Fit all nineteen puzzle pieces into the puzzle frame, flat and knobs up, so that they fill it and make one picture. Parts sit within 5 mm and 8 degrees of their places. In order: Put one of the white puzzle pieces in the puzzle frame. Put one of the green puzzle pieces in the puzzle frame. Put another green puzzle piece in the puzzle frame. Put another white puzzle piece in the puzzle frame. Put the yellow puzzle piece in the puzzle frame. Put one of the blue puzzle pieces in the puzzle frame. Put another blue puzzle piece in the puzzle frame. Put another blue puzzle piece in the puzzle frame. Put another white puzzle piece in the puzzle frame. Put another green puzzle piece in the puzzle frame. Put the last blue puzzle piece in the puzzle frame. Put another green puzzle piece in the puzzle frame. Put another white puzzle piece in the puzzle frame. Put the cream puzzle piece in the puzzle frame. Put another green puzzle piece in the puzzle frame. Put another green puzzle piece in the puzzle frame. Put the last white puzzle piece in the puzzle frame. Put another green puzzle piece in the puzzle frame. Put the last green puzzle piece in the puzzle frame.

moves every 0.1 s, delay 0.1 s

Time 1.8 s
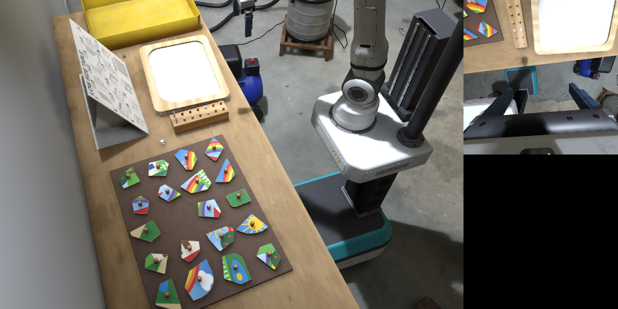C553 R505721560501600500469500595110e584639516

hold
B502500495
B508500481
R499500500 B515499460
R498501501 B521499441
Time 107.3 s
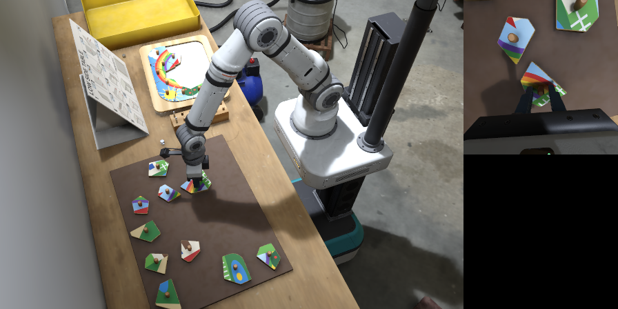C553 R466795451500600500495500600030e512658473

hold
hold
R500499500499500500470
hold
R500500501500500500500
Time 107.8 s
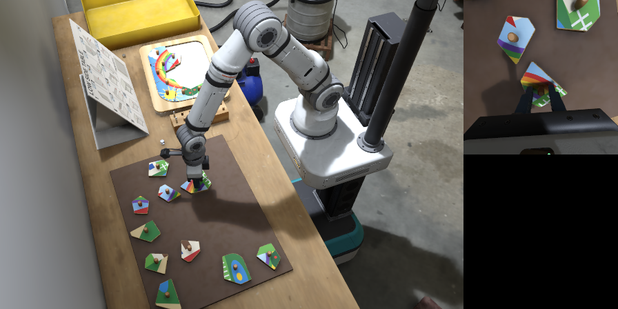C553 R466795451500600500495500600025e512658473

hold
R500500500
hold
R500496500
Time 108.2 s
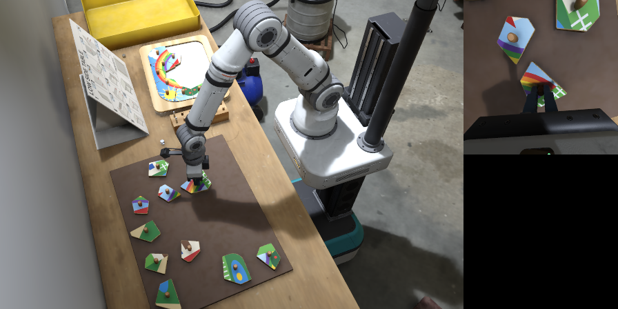C553 R466795451500600500495500600011e512658473

R500489500
R500479501500501500500
R500471503
R499464509500502500500
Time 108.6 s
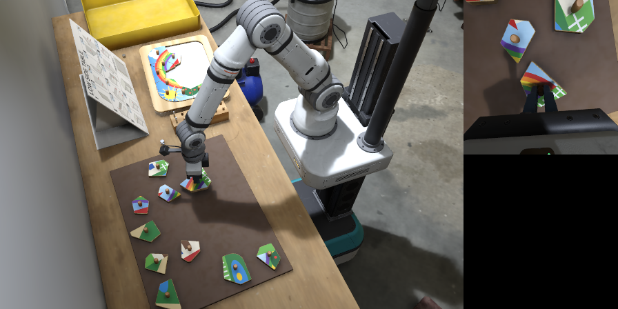C553 R466790451500600500496500600011e515656475

R497460517500503500500
R495464529500504500500
R494474541500504500500
R492486549501504499500
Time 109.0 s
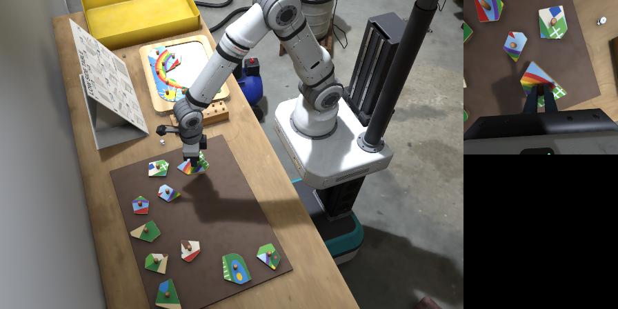C553 R464773461500600499501501600011e526647486

R491495552501504499500
R491499552501504500500
R492500553501504500500
R492500553501504500500
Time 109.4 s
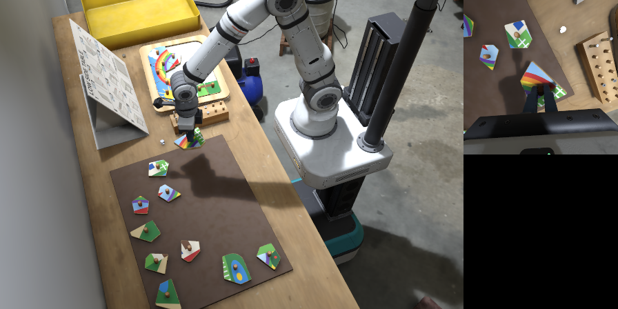C553 R461771483501600500507500600011e526646495

R491501553501504500500
R490501553501503500500
R490501553501503500500
R491501553501504501500
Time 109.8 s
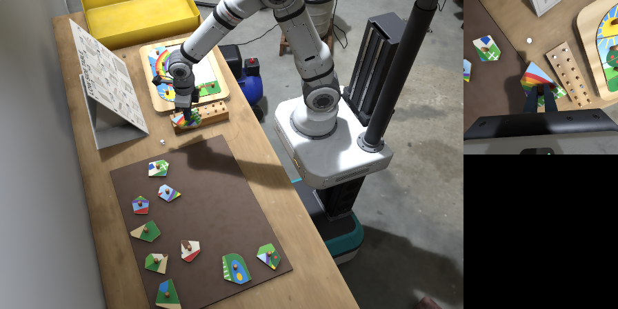C553 R457771507501600500512500599011e523647504

R491500553501504501500
R491500553500504500500
R491501553500504500500
R491501553501504500500
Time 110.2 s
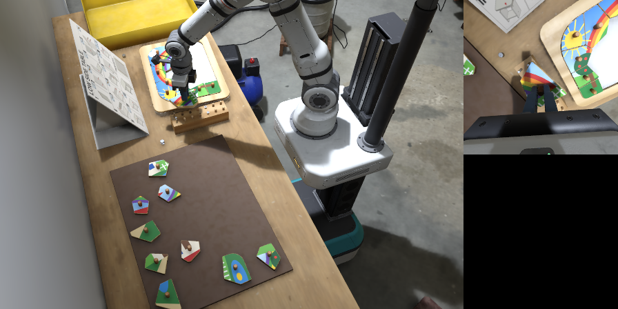C553 R453771530500600499518501598011e520650513

R491500553501504500500
R491500553501504500500
R491500553501504500500
R491500552501504500500
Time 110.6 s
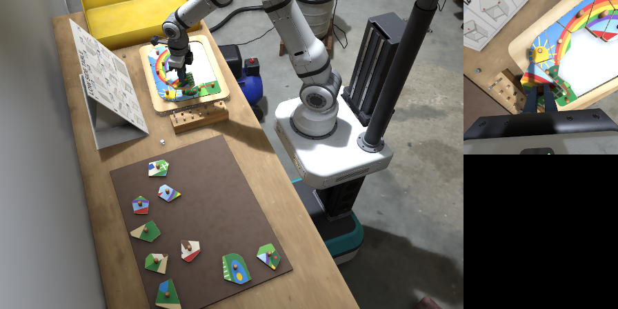C553 R450771553501600500524500597011e516654524

R491500552501503500500
R491500552500503500500
R491500552500504500500
R491500553501504500500
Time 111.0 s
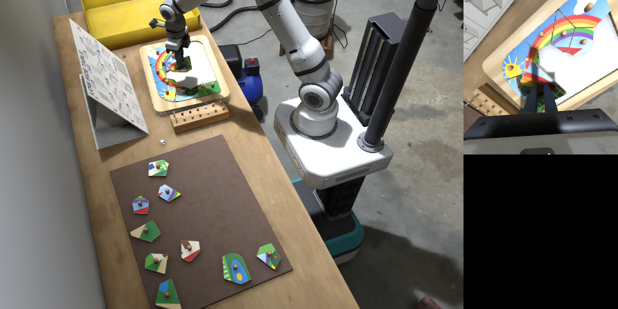C553 R447771573501600500528500596011e512660533

R491500553501504500500
R491500552500504500500
R492500552500504500500
R492504551501504501500
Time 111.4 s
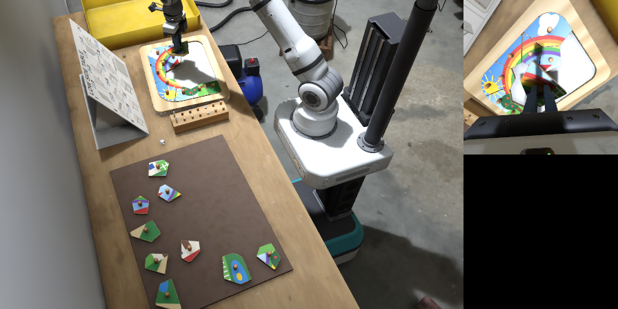C553 R443771599501600499535500594011e507673548

R492509548501504501500
R493516540501504500500
R495522528501504500500
R497523516500503500500
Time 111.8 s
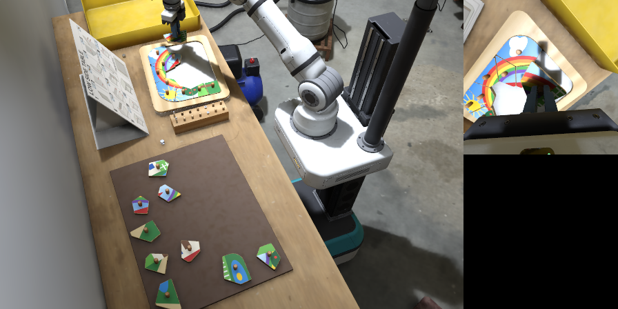C553 R440776618501600500541500591011e503686559

R499519507500502500500
R500513502
R500505500501501500500
hold
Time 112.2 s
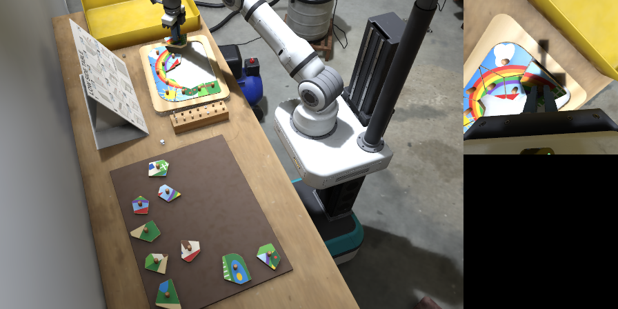C553 R440784621501600500543500590011e501691561

hold
hold
R501505499
R502511499499500501500
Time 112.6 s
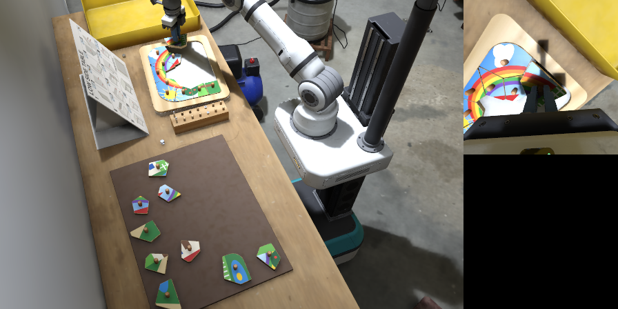C553 R439784621501600500544499590011e501690561

R502515499
R501515500
R499513500
R499510500
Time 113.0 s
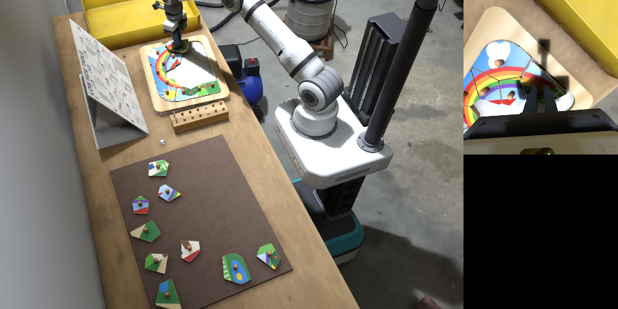C553 R440791621500600499544500590011e501693562

R498508500
R497507500
R497504500
hold
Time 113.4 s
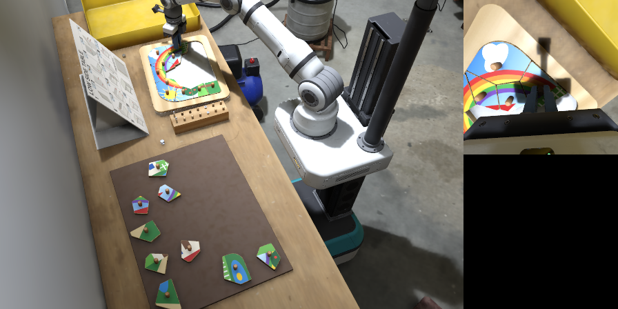C553 R439793621500600500544500590011e500695563

hold
R500502500500500500519
hold
hold
hold
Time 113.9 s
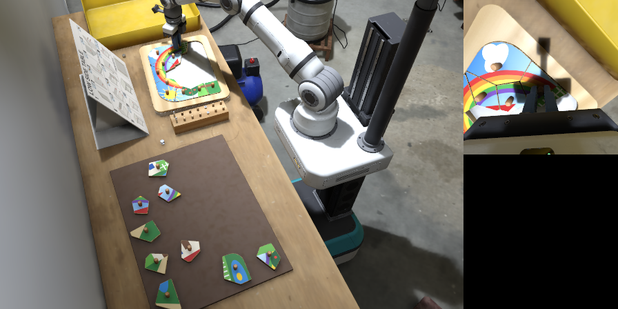C553 R439794621501600500544500590022e500695563

hold
hold
R500495500
R500487500
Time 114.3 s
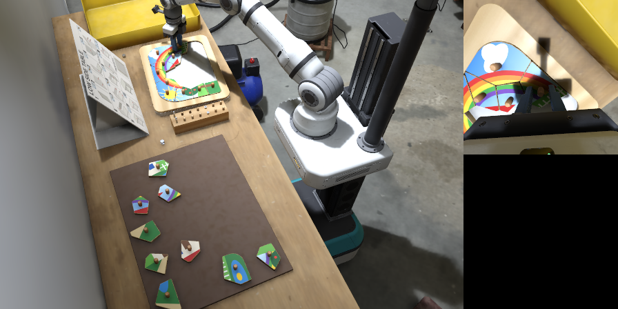C553 R439793621501600500544500590030e500695563

R500478498
R501471495
R504468485
R508469470
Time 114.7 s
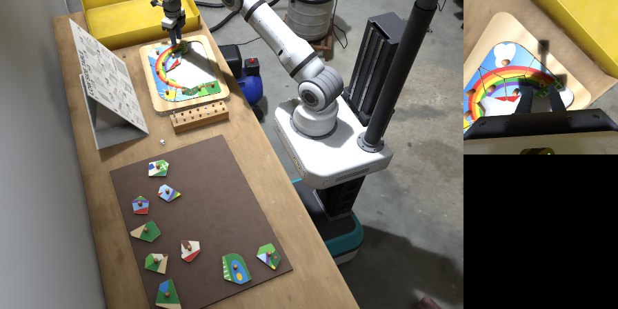C553 R440782618500600500544500590030e502687559

R511476458
R512487451
R513496449
R513499448
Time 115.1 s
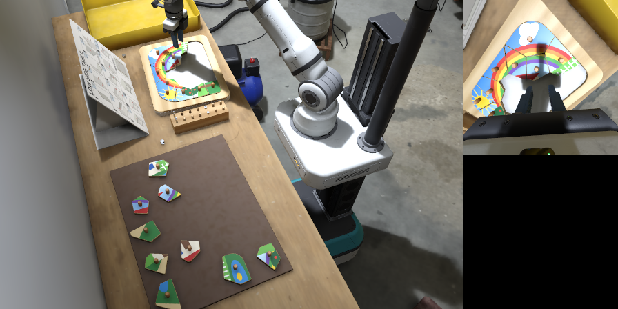C553 R444775598500600500544500590030e508671547

R513499447
R513500447
R513500447
R513499448
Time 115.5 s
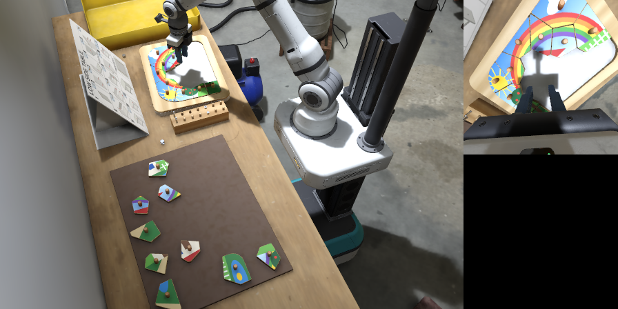C553 R450775574500600500544500590030e512660534

R513499448
R513500448
R513500447
R513500447
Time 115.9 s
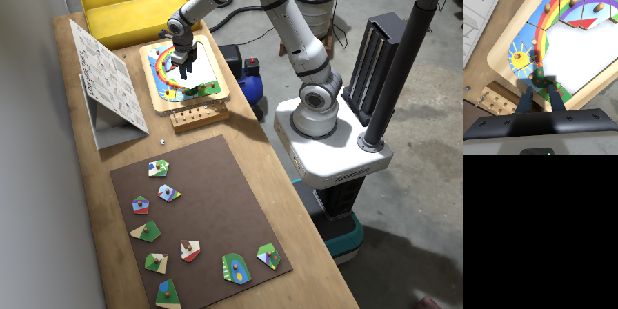C553 R455775551500600500543500590030e517653522

R513499448500501500500
R513499448
R513500447
R513500448
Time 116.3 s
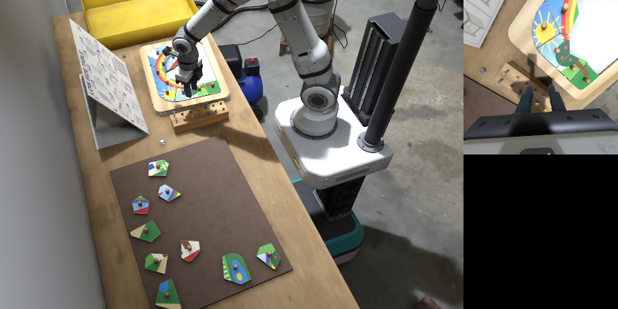C553 R461775528500600501544499590030e523648511

R513500448
R513500448
R512499447
R512499447
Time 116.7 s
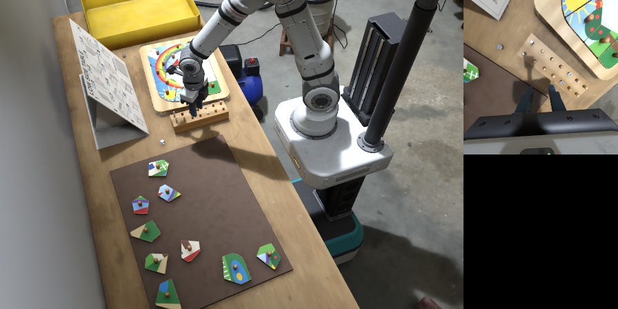C553 R466775505500600501544499590030e527645502

R513500447
R513500447
R512499447
R512499448
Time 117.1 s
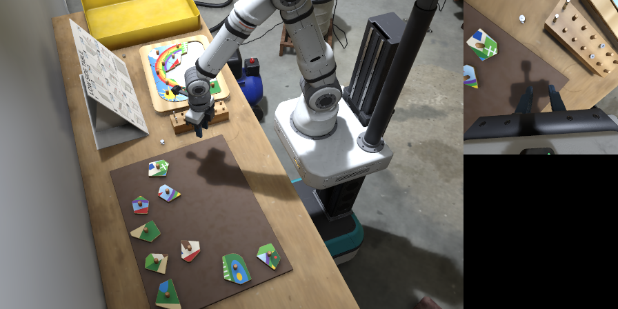C553 R471775482500600501544499590030e530644493

R513500448
R512500447
R512499446
R512499446498501500500
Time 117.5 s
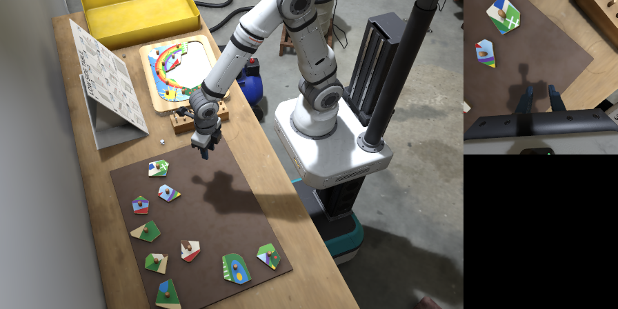C553 R476775462500600501544499590030e532645486

R512500447
R512500447
R512499447
R512499446
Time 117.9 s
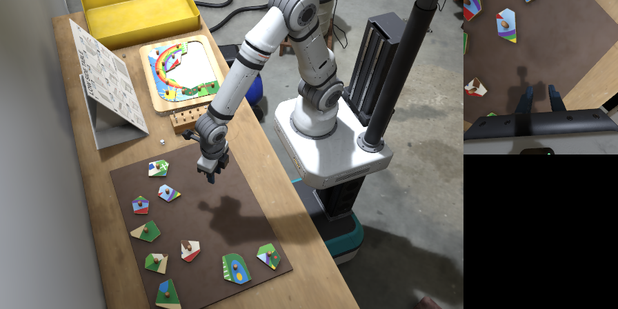C553 R482774436500600500545500589030e533647474

R512499446
R513500446
R513500446
R512499447
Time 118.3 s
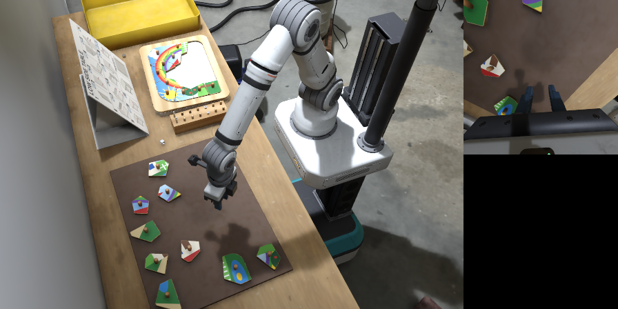C553 R488774412500600500545500589030e533651463

R512499447
R512500447
R512504449
R512510451
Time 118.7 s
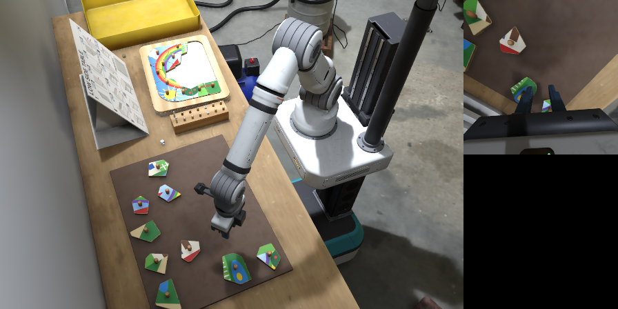C553 R493775390500600500545500589030e533658450

R510518460
R507524473
R503525485
R501521493
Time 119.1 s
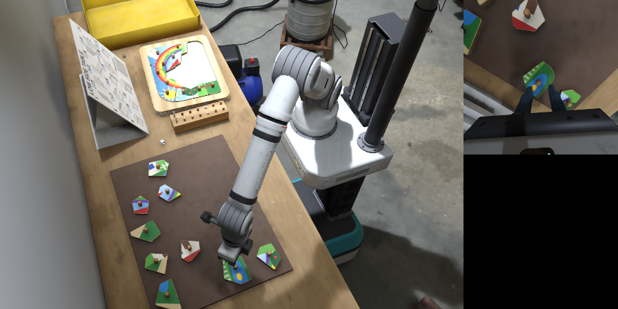C553 R496783377500600500545500589030e533664441

R500513498
R500505500
hold
hold
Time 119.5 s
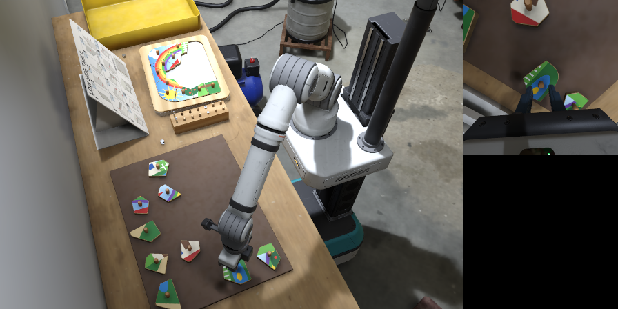C553 R496788376500600500545500589030e531668438

R500508500501500499500
R500517500
R500518500
R500514500
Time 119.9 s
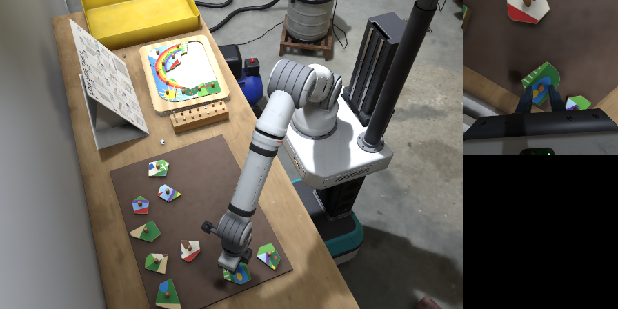C553 R496793376501600501545499589030e530670436

R500507500
R500502500
hold
hold
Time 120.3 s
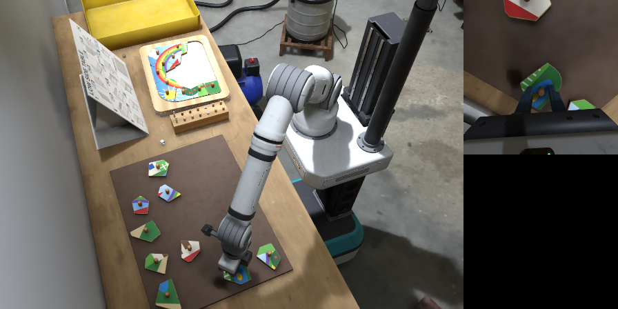C553 R496795376501600501545499589030e529672434

R500500500500500500470
hold
hold
hold
hold
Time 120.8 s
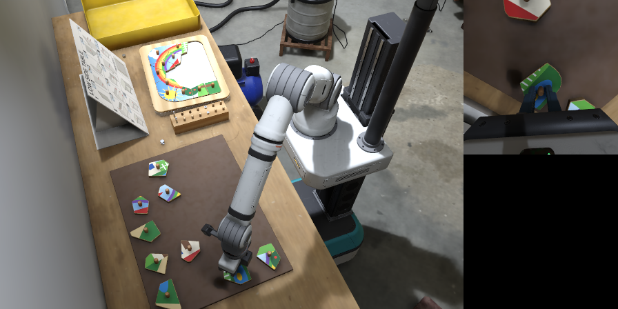C553 R496795376501600501545499589012e529672434

hold
R500498500
R500492500
R500483500
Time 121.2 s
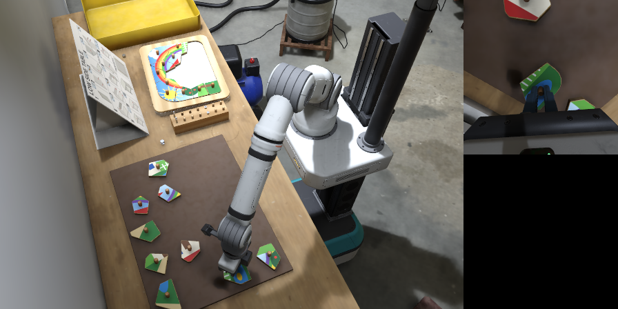C553 R496795376501600501545499589011e529672434

R500473502
R499466506
R498461515500501500500
R496460525
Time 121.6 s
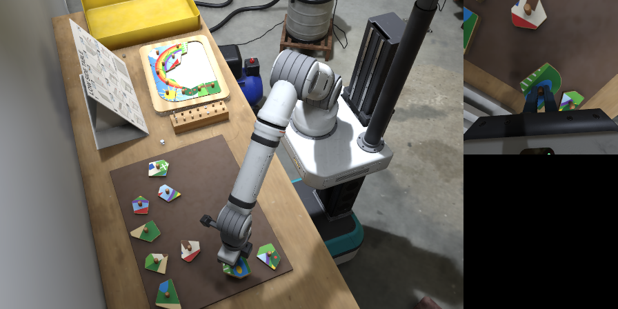C553 R495780379500600500546500589011e533664442

R494469537
R492482547
R491492552
R491497553501501500500
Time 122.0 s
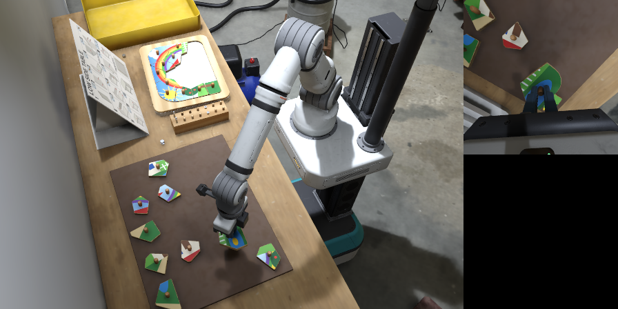C553 R492771398501600500546500589011e535653457

R491500554
R491500554
R491500554
R492500553
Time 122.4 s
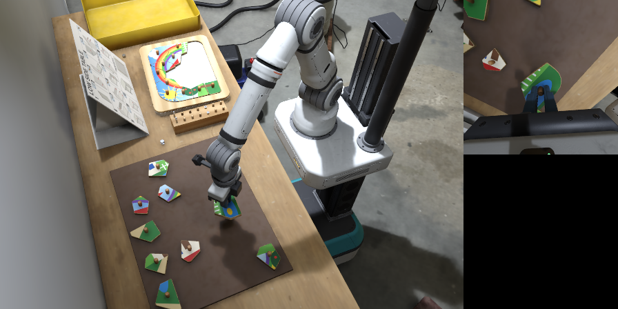C553 R489771422501600500547500588011e536647470

R492500553501501500500
R491500554
R491500554
R491500553
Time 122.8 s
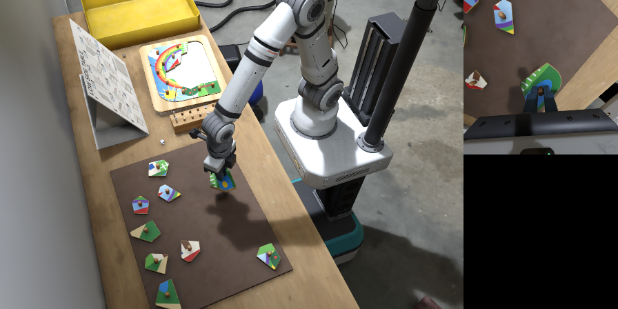C553 R485771445501600500547499588011e538644481

R491500553
R490500554
R490500554500501500500
R491500554
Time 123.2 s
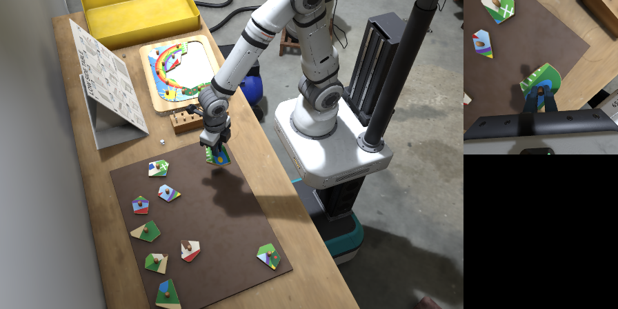C553 R482771469501600500548500588011e539642490

R491500554
R490500554
R490500554
R490499554502501501500
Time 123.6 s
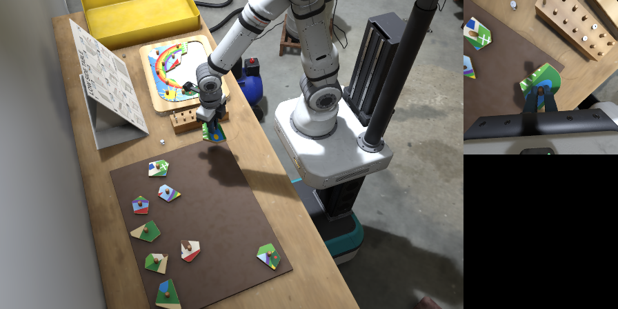C553 R479771492501600499548500588011e538641498

R490499554
R490500554
R490500554
R490500554
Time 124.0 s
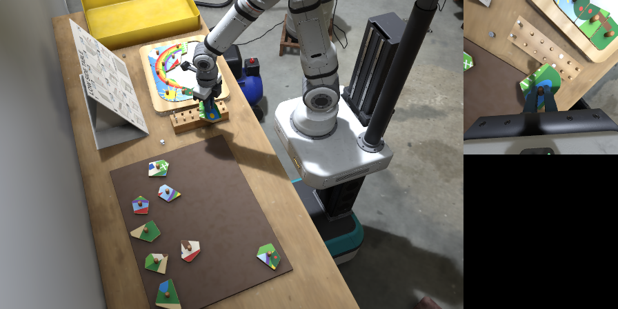C553 R475771516501600500549500587011e536642505

R490500554500501500500
R490500554
R490500554
R490500554
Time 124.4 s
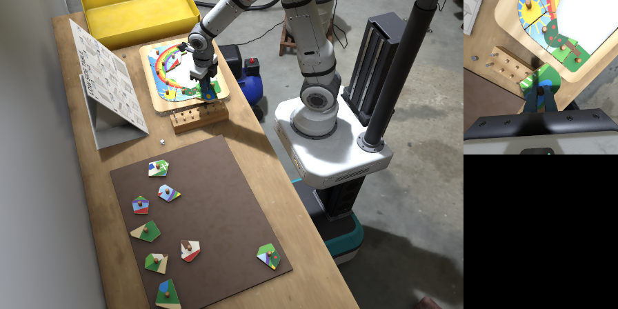C553 R472771536501600499550500587011e532644512

R490499555
R490500555501501500500
R490500555
R490500554
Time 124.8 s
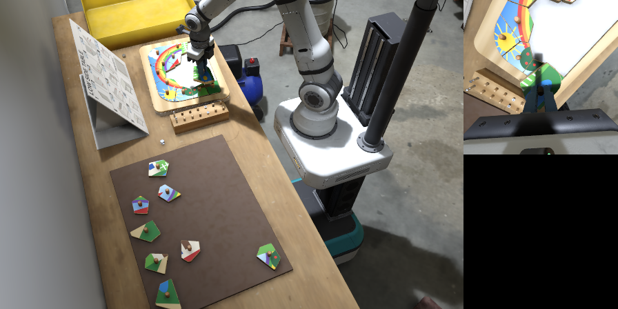C553 R468771563501600499550500586011e526649526

R490500554
R490500554
R490500554501501500500
R490500554
